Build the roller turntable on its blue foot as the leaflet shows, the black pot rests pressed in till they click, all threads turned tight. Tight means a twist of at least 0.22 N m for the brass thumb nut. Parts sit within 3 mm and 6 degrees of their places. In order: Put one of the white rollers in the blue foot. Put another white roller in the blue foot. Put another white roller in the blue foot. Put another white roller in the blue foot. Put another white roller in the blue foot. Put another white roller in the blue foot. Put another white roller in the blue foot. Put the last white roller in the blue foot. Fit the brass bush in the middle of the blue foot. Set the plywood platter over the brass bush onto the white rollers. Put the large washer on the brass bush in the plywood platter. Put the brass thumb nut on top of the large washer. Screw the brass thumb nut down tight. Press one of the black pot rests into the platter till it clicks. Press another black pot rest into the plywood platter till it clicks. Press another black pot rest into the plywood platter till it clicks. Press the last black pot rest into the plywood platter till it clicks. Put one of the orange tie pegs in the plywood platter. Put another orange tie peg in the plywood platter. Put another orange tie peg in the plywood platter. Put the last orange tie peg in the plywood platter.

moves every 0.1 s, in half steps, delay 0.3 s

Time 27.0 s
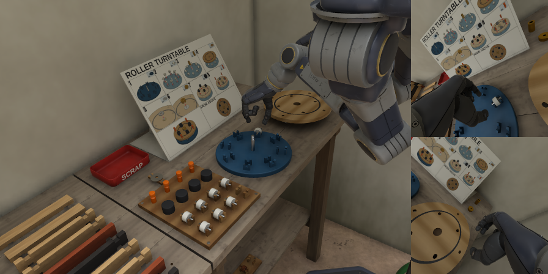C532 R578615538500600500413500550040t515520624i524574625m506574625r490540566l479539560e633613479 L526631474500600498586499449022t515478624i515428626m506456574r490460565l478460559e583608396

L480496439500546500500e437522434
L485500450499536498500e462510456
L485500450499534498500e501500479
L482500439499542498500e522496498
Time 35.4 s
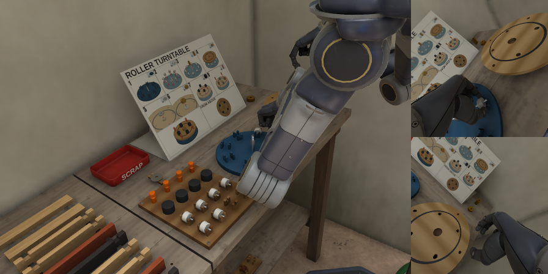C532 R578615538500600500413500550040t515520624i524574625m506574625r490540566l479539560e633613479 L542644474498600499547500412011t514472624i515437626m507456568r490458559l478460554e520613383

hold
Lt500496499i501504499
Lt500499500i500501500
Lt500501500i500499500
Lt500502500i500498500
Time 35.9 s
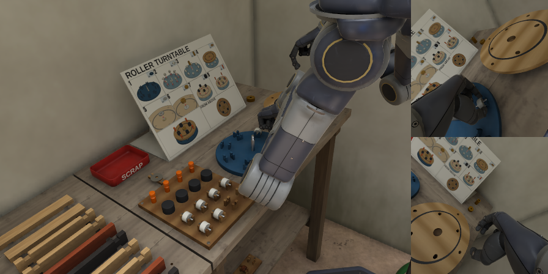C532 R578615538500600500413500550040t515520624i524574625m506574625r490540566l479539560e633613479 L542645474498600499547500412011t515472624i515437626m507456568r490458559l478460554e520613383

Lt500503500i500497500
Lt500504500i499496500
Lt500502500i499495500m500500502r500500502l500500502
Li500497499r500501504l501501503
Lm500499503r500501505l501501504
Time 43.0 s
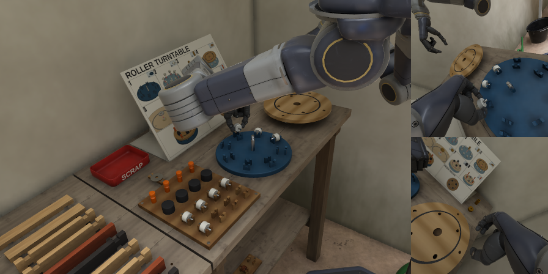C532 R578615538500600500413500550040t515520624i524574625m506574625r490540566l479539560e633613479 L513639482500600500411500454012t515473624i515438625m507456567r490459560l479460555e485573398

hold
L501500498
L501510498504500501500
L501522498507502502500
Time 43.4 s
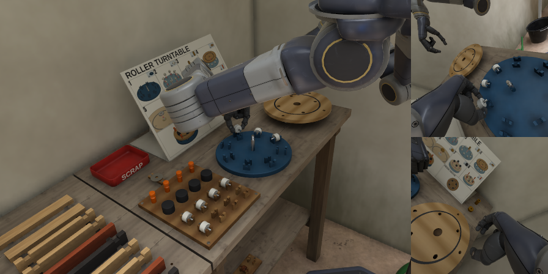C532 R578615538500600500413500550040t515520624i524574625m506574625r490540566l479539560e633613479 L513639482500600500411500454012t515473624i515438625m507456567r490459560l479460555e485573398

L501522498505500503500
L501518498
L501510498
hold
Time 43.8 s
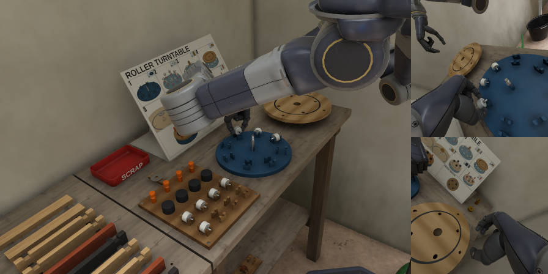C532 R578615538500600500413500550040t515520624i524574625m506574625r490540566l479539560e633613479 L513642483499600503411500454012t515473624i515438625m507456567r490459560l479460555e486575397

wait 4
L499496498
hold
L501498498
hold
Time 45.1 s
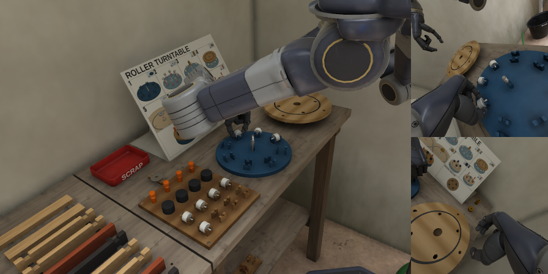C532 R578615538500600500413500550040t515520624i524574625m506574625r490540566l479539560e633613479 L513644482498600503411500454012t515473624i515437625m507456567r490459560l479460555e486576397

Lt501503500i500496500
Li500495500m500500501r500500501
Lt500499500m500500502r500500502l500500502
Lt500499500m499499503r500500503l500501503
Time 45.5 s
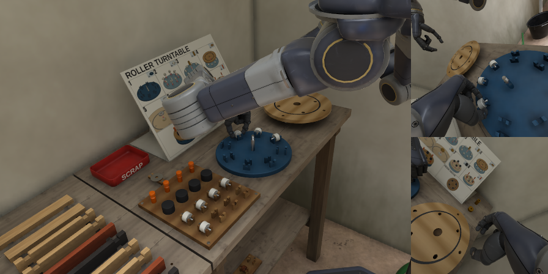C532 R578615538500600500413500550040t515520624i524574625m506574625r490540566l479539560e633613479 L513644482498600503411500454016t515476624i515434626m507456567r490459560l479460555e486576397

L499488498m499499503
L499470498m500500502r500500502l500500502
L499460488t500502500i500498499m500500502r500500502l500500502
L494462469500498500500m500500502e482480470
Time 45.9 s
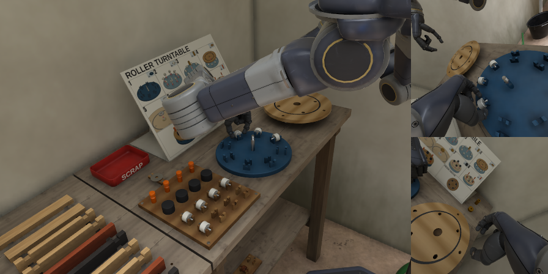C532 R578615538500600500413500550040t515520624i524574625m506574625r490540566l479539560e633613479 L513644482498600503411500454018t515476624i515431626m506456570r490459563l479461557e486576397

L484472440500494500500t500502500i500498500m500500502r500501501e476482438
L474486408499488498500r500501501e479498404
L468496386499486498500m500501501e489506381
L468500378498486499500m500501501e500504374
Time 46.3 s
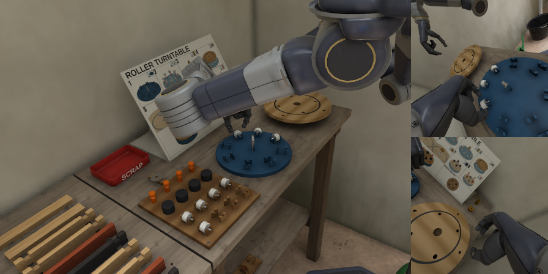C532 R578615538500600500413500550040t515520624i524574625m506574625r490540566l479539560e633613479 L512636478498600503412500453020t515477624i515429625m506456572r490459565l478461560e484573393

L468500376498486499500e512500373
L468500376498486499500m500500501e525498374
L468500376498486499500e536494379
L466500377498486499500e546490384
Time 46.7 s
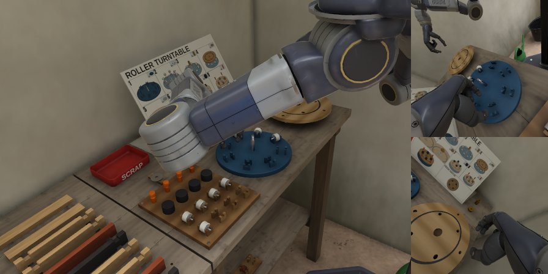C532 R578615538500600500413500550040t515520624i524574625m506574625r490540566l479539560e633613479 L505635453499600503417500444021t515478624i515428625m506457574r490460566l478461560e481573368

L466500377498486499500e556488390
L466500377498486499500e563486401
L468498376498486499500e568482412
L466498379498486501500e569482424
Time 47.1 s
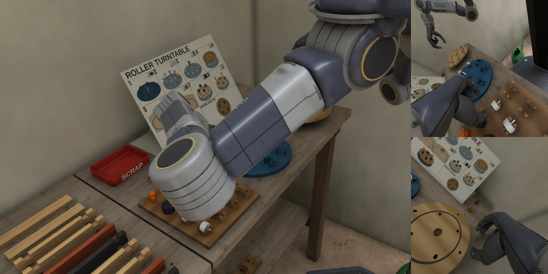C532 R578615538500600500413500550040t515520624i524574625m506574625r490540566l479539560e633613479 L498635426499600502424501435021t515478624i515428625m506457574r490460566l478461560e489572340

L469500390498488501500e563484440
L476500409498490499500e551488458
L483504436498492499500e533490475
L490514463
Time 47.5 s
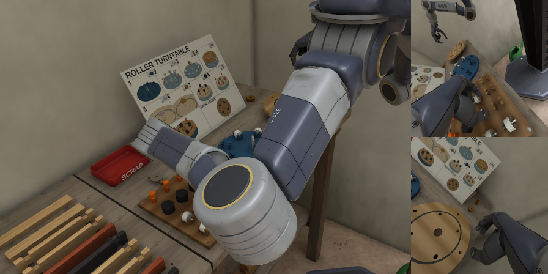C532 R578615538500600500413500550040t515520624i524574625m506574625r490540566l479539560e633613479 L490635399499600501432500427021t515478624i515428625m506456574r490460566l478461560e505568319

L496516485498498501500
hold
L502500499
hold
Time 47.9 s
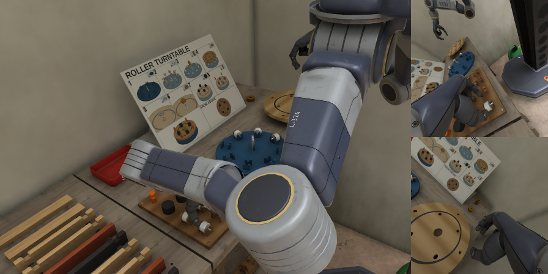C532 R578615538500600500413500550040t515520624i524574625m506574625r490540566l479539560e633613479 L487637387500600501435501424021t515478624i515428625m506456574r490460566l478461560e514567312

hold
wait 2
L501500502
hold
hold
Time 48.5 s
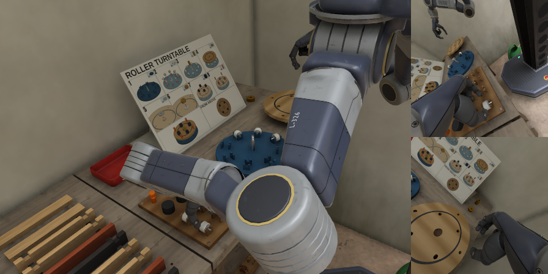C532 R578615538500600500413500550040t515520624i524574625m506574625r490540566l479539560e633613479 L487638387500600500436500423021t515478624i515428625m506456574r490460566l478461560e514567312

hold
L504516499
L504530499
L502532499
L502526499t500496500i500504500
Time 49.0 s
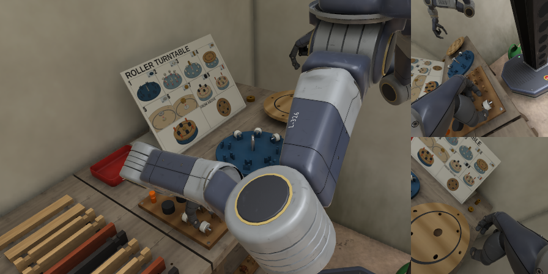C532 R578615538500600500413500550040t515520624i524574625m506574625r490540566l479539560e633613479 L486638387500600500436500423021t515478624i515428625m506456574r490460566l478461560e514567312

L502514499i500506500
Lt500495499i500505499m500500498r500500499l501500499
Lt500498500i500503500m499500500r499500500l501500500
Lt500497500i500504500m500500501r500500501
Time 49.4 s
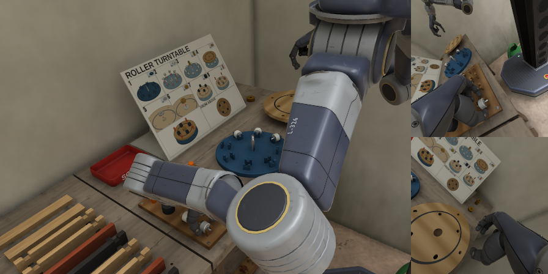C532 R578615538500600500413500550040t515520624i524574625m506574625r490540566l479539560e633613479 L487644387500600500436500423020t515477624i515429625m506456574r490460566l478461560e514571314

Lm500500501r500500501
Lt500499500i500504500
Lt500497499i500503499m500500499r500500499l500500499
Lt500496499i500504499m500500497r500500497l500500497
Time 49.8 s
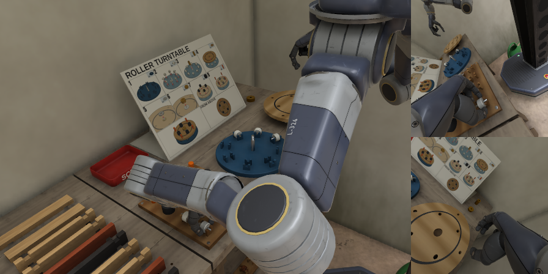C532 R578615538500600500413500550040t515520624i524574625m506574625r490540566l479539560e633613479 L487645387500600500436500423013t515473624i516434625m506457574r490460566l479461560e514571314

Lt500494499i500505499
Lm500500497r500500497l500500497
Lm500500497r500500497
Lm500500497r500499498l500499498
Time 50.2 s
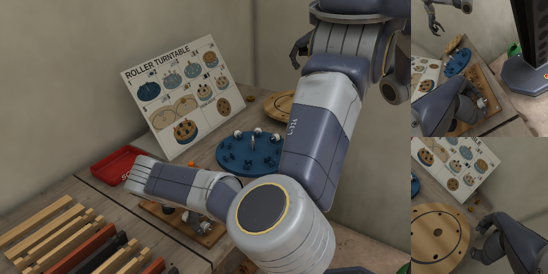C532 R578615538500600500413500550040t515520624i524574625m506574625r490540566l479539560e633613479 L487645387500600500436500423011t515472624i515436625m506456573r490460565l479461558e514571314

L502496499m500500497
L502484499
L505468503r499499499e496480493
L517460518500496500500
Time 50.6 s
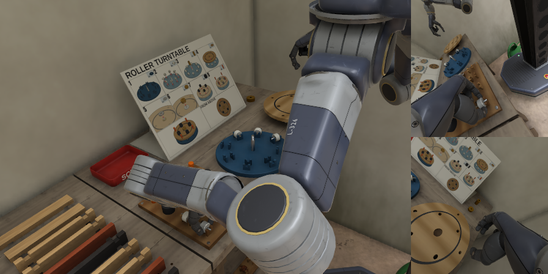C532 R578615538500600500413500550040t515520624i524574625m506574625r490540566l479539560e633613479 L487645387500600500436500423011t515472624i515437626m506456569r490460561l479460555e514571314

L532462537500494500500
L551476561500490500500
L566492578500488500500e485510514
L572498586500486500500e475512523
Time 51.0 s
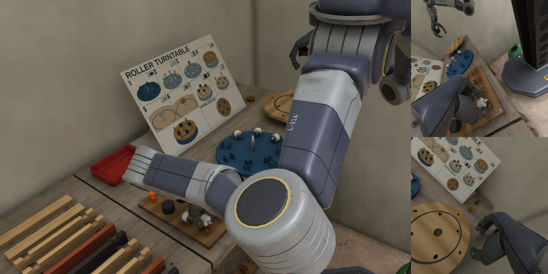C532 R578615538500600500413500550040t515520624i524574625m506574625r490540566l479539560e633613479 L488639389500600500437500423011t515472624i515437626m506456567r490459560l478460555e514568312

L573500590500486500500e468520529
L575500590502486499500e463526541
L575498588502484499500
L573498588502484499500
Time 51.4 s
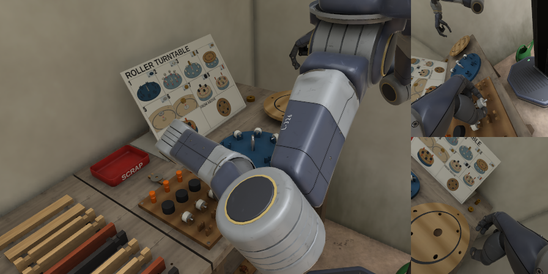C532 R578615538500600500413500550040t515520624i524574625m506574625r490540566l479539560e633613479 L501636405500600499444499417011t515472624i515437626m506456567r490459560l478460555e510570315

L573498590502484499500
L575498590500484500500
L573498588500484500500
L570498585502484501500
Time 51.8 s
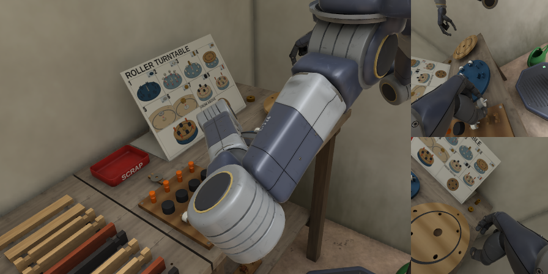C532 R578615538500600500413500550040t515520624i524574625m506574625r490540566l479539560e633613479 L519636428500600500454500411011t515472624i515437626m506456567r490459560l478460555e499580331

L566500580502486501500
L557500568500488500500
L545502552500490500500
L527510530
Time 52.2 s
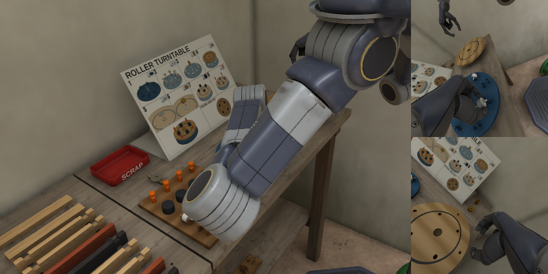C532 R578615538500600500413500550040t515520624i524574625m506574625r490540566l479539560e633613479 L535636447500600500465500407011t515472624i515437626m506456567r490459560l478460555e499596354

L511516512
L502512501
hold
L499500498
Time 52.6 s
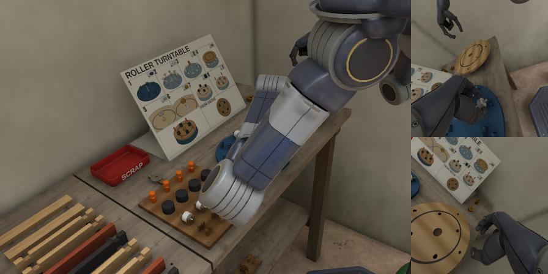C532 R578615538500600500413500550040t515520624i524574625m506574625r490540566l479539560e633613479 L543637457500600499470499405011t515472624i515437626m506456567r490459560l478460555e502601363

hold
L501502498
L499512498
L499522498500498500500
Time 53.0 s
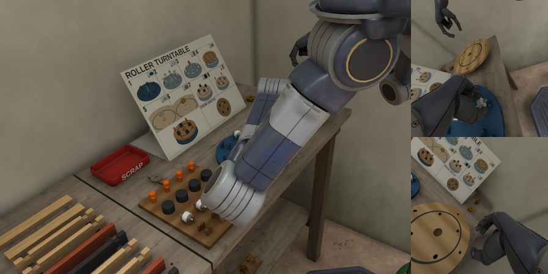C532 R578615538500600500413500550040t515520624i524574625m506574625r490540566l479539560e633613479 L544639458500600500470500405011t515472624i515437626m506456567r490459560l478460555e503602363

L499524498
L502518499
L499510498
hold
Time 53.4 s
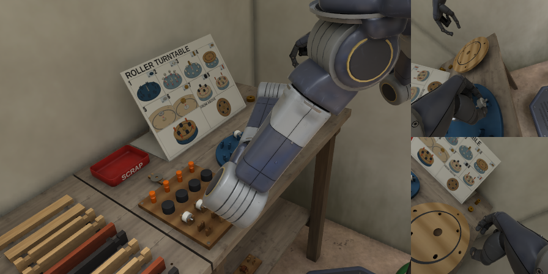C532 R578615538500600500413500550040t515520624i524574625m506574625r490540566l479539560e633613479 L543642458500600500471500404011t515472624i515437626m506456567r490459560l478460555e504602363

L501500498
hold
hold
hold
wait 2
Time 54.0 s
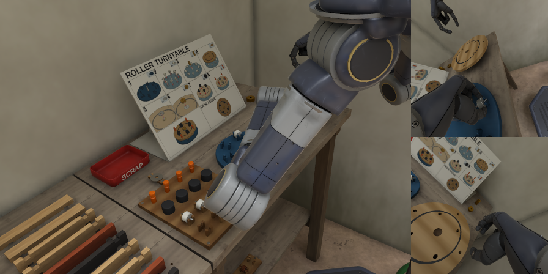C532 R578615538500600500413500550040t515520624i524574625m506574625r490540566l479539560e633613479 L543644458500600500471500404011t515472624i515437626m506456567r490459560l478460555e504603362

hold
Lt500498499i500502499
Lt500499500i500501500
Lt500502500i500499500
Lt500503500i500497500
Lt500504500i500496500
Li500495500m500500501r500500501l500500501
L501500498t501501500m500500502r500500502l500500502
Lm500499503r500501503
L499490498m500499503r500501503l500500502
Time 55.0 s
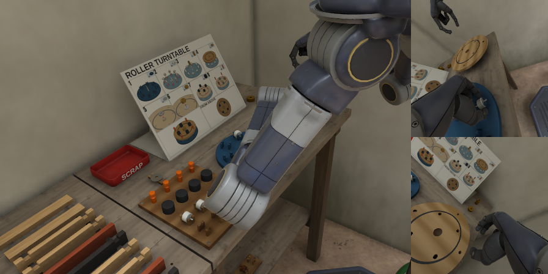C532 R578615538500600500413500550040t515520624i524574625m506574625r490540566l479539560e633613479 L543645458500600500471500404016t515475624i515434626m506456567r490459560l478460555e504603362

L499472498m500500502r500501503
L494460491500502500500t500502500i500498500m500500502l500500501
L481460482500506500500m500500502r500500502l501500501
L456470466500512500500
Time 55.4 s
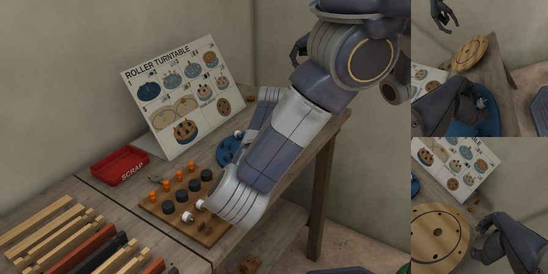C532 R578615538500600500413500550040t515520624i524574625m506574625r490540566l479539560e633613479 L543643458500600500471500404019t515476624i515430626m507456571r490460564l478460557e504602362

L429486444500518500500m500500502
L413498428500522500500l500501501
L405498423500526500500m500501501e482432414
L404498424500526500500
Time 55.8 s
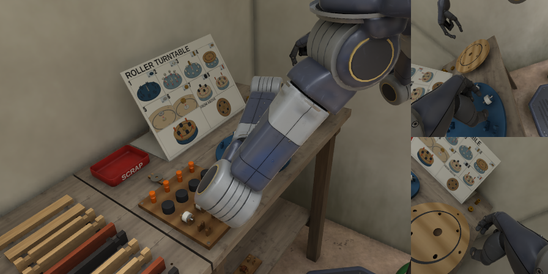C532 R578615538500600500413500550040t515520624i524574625m506574625r490540566l479539560e633613479 L538636454500600500466500406021t515478624i515428626m507456573r490460566l478460558e500598359

L404498426500526500500
L414498432500524500500
L429498444500520500500
L452504461498514501500
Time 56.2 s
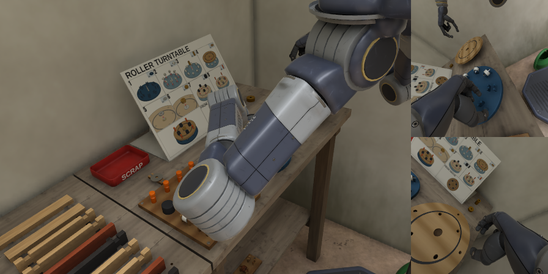C532 R578615538500600500413500550040t515520624i524574625m506574625r490540566l479539560e633613479 L518636438500600500449500414021t515478624i515428626m507457574r490460566l478461559e496583340

L474514478498508501500
L489516490
L499508496500502500500
hold
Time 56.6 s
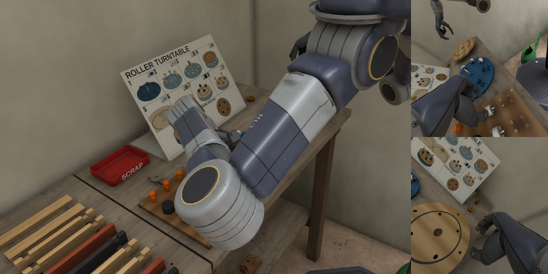C532 R578615538500600500413500550040t515520624i524574625m506574625r490540566l479539560e633613479 L502636425500600501437500422021t515478624i515428626m507457574r490460566l478461559e498578332

hold
hold
hold
hold
hold
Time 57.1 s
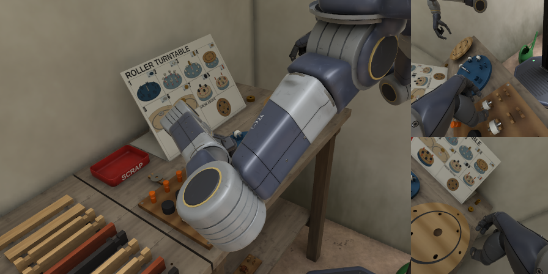C532 R578615538500600500413500550040t515520624i524574625m506574625r490540566l479539560e633613479 L500638424500600500436500423021t515478624i515428626m507457574r490460566l478461559e498579332

hold
L502516501
L501530502
L500532500
L501526498t500496500i500505500e500504506
Lt500490500i500506499e499500502
L502502499i500506499
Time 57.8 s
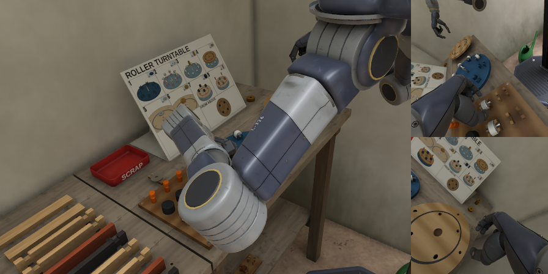C532 R578615538500600500413500550040t515520624i524574625m506574625r490540566l479539560e633613479 L500641425500600500436500423021t515478624i515428626m507457574r490460566l478461559e499580333

Lt500496500i500505500
Lt500502500
Li500504500
Lt500495499i500502499m500500499r500500499l501500500
